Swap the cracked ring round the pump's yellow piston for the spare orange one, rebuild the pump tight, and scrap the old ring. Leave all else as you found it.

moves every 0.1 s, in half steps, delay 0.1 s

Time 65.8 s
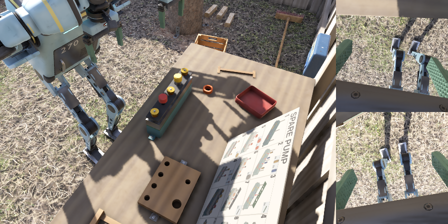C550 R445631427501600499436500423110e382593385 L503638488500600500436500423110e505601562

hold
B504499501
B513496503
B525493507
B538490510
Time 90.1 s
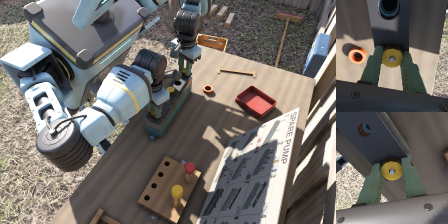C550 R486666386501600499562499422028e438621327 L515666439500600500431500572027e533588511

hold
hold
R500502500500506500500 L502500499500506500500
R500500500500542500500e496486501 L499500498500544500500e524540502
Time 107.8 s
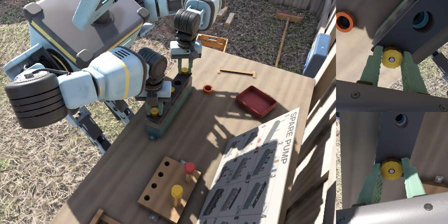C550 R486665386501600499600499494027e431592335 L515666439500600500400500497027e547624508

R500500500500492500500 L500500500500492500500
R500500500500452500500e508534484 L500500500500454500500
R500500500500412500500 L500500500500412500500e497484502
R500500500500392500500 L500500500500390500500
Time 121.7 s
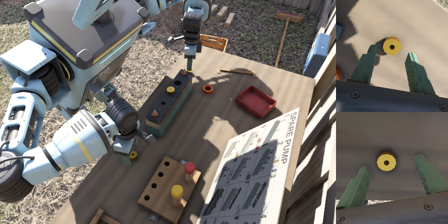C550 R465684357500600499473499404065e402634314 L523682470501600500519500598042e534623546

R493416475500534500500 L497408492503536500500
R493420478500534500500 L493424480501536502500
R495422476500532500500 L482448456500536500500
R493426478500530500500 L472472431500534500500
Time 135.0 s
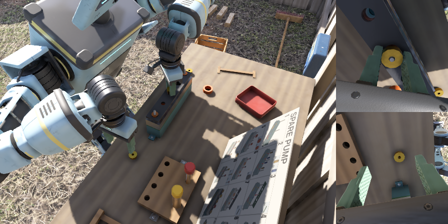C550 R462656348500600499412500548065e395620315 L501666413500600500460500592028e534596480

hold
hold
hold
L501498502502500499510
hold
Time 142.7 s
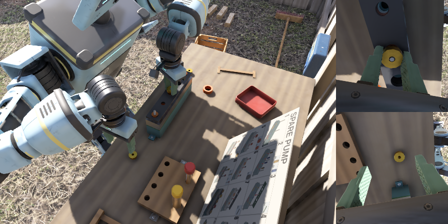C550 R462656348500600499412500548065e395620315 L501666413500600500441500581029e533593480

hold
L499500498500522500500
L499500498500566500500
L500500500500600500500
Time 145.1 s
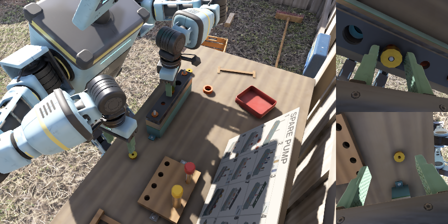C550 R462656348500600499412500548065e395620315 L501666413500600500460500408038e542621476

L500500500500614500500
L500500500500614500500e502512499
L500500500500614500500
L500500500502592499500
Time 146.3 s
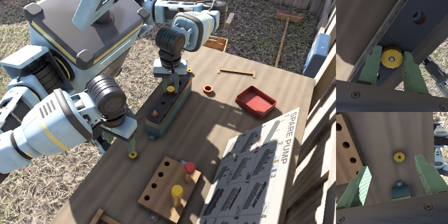C550 R462656348500600499412500548065e395620315 L501666413500600500401500511028e542626475

L500500500500478500500
L500500500500434500500
L500500500500400500500e499480506
L500500500500388500500
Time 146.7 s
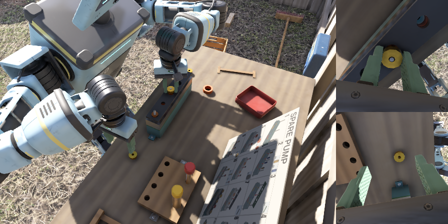C550 R462656348500600499412500548065e395620315 L501666413500600500401500489027e542625475

L500500500500386500500
L500500500500386500500
Re500502500 L500500500499386498500e498480504
L500500500499386498500
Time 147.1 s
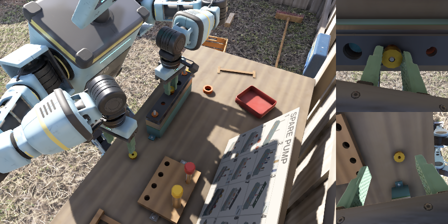C550 R462656348500600499412500548065e395619315 L501666413500600500441500419027e542622476

L500500500500386500500
L499500498500388500500e496480501
L499500498499386498500
L499500498500386500500
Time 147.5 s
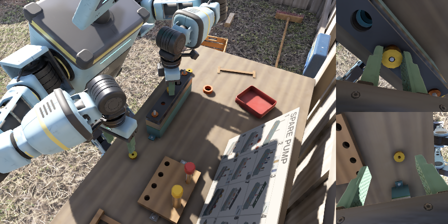C550 R462656348500600499412500548065e395620315 L501666413500600500520500402027e542618477

L499498498500386500500e494476502
L499498498499386498500
L499498498499386498500
L499498498500386500500e492472503
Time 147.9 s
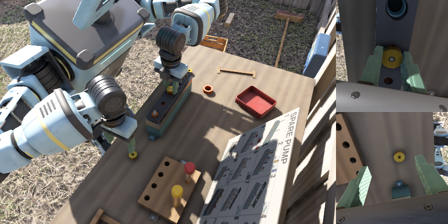C550 R462656348500600499412500548065e395620315 L501665413500600500587500450027e541613478

L499498498500386500500
L500498497500386497500
L502498499500388497500
L502498499499386498500
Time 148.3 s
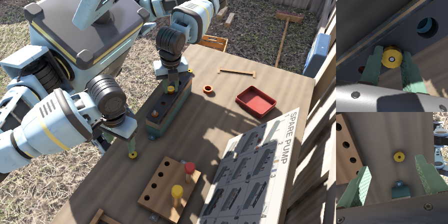C550 R462656348500600499412500548065e395620315 L501665413500600500595500531027e539608479

L502498499500386497500e489466506
L502498499500386497500
L502498499500386497500
L502498499502386499500
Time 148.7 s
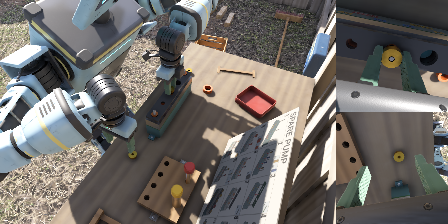C550 R462656348500600499412500548065e395620315 L500665413500600500541500591027e537602480

L503498500502386499500e483466501
L503498500500386497500
L503498500502408499500
L501498502502452499500
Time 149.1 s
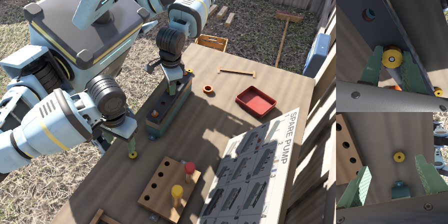C550 R462656348500600499412500548065e395620315 L500665413500600500460500592027e534595480

hold
L501498502502498499500
hold
hold
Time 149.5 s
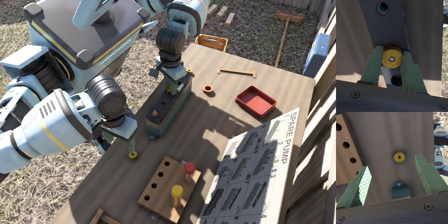C550 R462656348500600499412500548065e395620315 L500665413500600500441500581027e533594480

L501498502502500499511
hold
hold
hold
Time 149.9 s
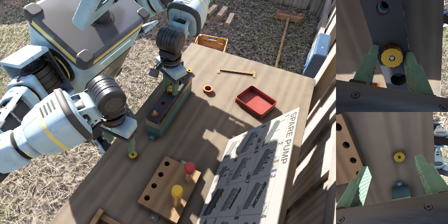C550 R462656348500600499412500548065e395620315 L501665413500600500441500580038e533594480

L500502500500522500500
L500500500500566500500
L500500500500600500500
L500500500501612502500e513528497
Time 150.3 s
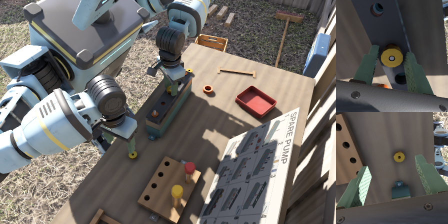C550 R462656348500600499412500548065e395620315 L501665413501600500459500591038e534596480

L500502500501614502500
L500500500500614500500
L500500500500612500500
L500500500501612502500e512526499
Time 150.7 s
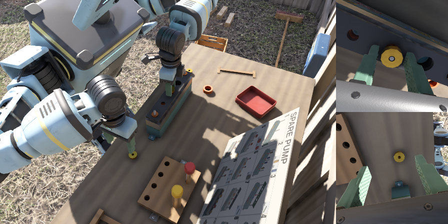C550 R462656348500600499412500548065e395620315 L501665413501600500540499592038e537602480

L499500498501614502500
L500500500500614500500
L500502500498614501500e507522500
L500500500498614501500
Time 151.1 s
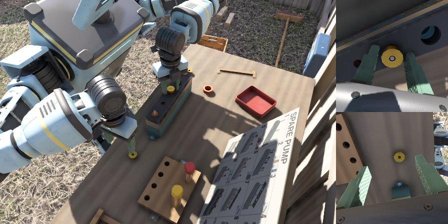C550 R462656348500600499412500548065e395620315 L501665413501600501595499532038e539608479

L500500500500614500500
L500500500500614500500
L499500498501614502500e504518495
L500500500500612500500
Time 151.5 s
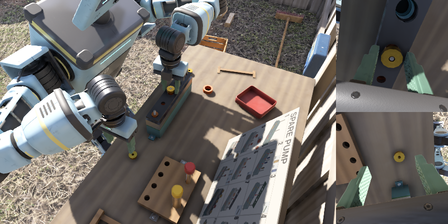C550 R462656348500600499412500548065e395620315 L501665413500600500587500451038e541613478

L500500500500612500500
L500502500502614499500
L500500497500614500500
L500500500500614500500e502518496
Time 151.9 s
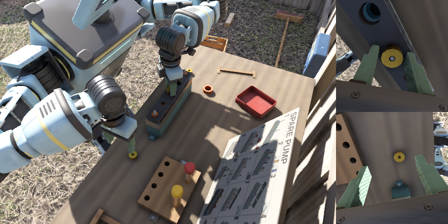C550 R462656348500600499412500548065e395620315 L501665413501600500522500402038e542618477

L500500500501614502500
L500500500500614500500e502512496
L500500500500614500500
L500500500502614499500
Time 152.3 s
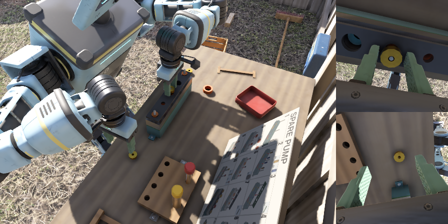C550 R462656348500600499412500548065e395620315 L501665413500600500442500419038e542621476

L500500500500612500500
L500502500500612500500e502514499
L500502500500592500500
L500500500500550500500
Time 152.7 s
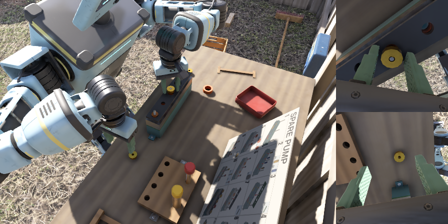C550 R462656348500600499412500548065e395620315 L501665413500600500401500488038e542625476

hold
hold
L500500500502500499462
hold
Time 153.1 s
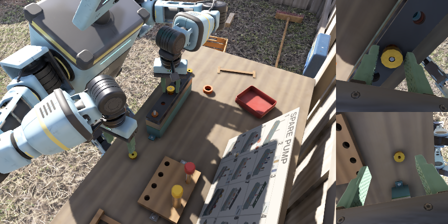C550 R462656348500600499412500548065e395620315 L501665413500600500401500510038e542626475

hold
hold
L500500500500494500500
L500500500500456500500
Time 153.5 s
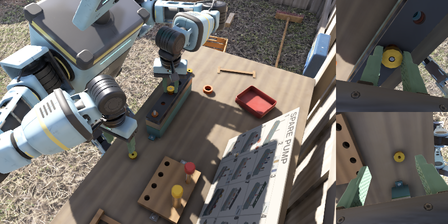C550 R462656348500600499412500548065e395620315 L501665413501600500401500511027e542626475

L500500500500414500500
L500500500500392500500e500480507
L500500500499388498500
L500500500499386498500
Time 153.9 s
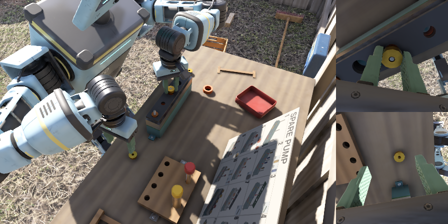C550 R462656348500600499412500548065e395620315 L501665413500600501409500460027e542624476

L500500500499386498500
L500500500499386498500
L500500500499386498500e498476507
L500498500499386498500
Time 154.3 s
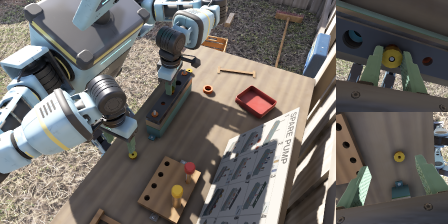C550 R462656348500600499412500548065e395620315 L501665413500600500469500405027e542621477

L500498500499386498500
L500498500499386498500
L500498500499386498500
L500498500499386498500e495476504
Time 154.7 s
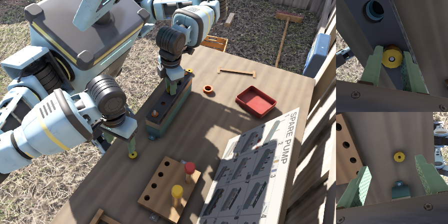C550 R462656348500600499412500548065e395620315 L501665413500600500550500413027e541616478

L500498500499388498500
L500498500500388497500e494470505
L500498500500386497500
L500498500500386497500
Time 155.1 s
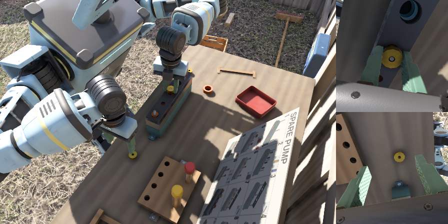C550 R462656348500600499412500548065e395620315 L501665413500600500598500478027e540611479

L500498500499386498500e490474500
L500498500500386497500
L500498500502386499500e488468501
L502498499500386497500
